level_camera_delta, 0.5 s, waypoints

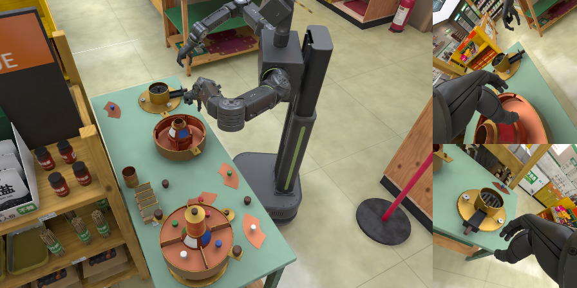R -156 1023 1536, 7 100 -2, -97 6 -23, 26, tips 13 20 104, 20 59 105, 5 59 105, -8 34 55, -18 32 50. L -91 997 1158, 0 100 0, 65 0 -76, 51, tips 12 -7 104, 20 -71 105, 5 -71 105, -8 -33 56, -18 -33 50. Base. Camera 1170, 1 74 68, 100 -1 0

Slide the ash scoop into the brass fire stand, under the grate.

R496531464494574493496t500501500i500497500m500497500r500500500l500500500 L500500500500500500499t500501500i500500500m500500500r500500500l500500500
